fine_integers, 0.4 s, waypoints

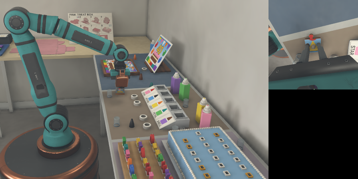R 439 -52 26, 0 0 -100, 99 -15 0, 27. Base. Camera -8 -1494 710, 32 85 -41, 94 -34 2
43949,-5168,2570,23860,20424,-26,2727,0,0,0

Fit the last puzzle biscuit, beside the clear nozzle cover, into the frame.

43961,-5141,2521,23860,20423,-26,1028,-1,2,2
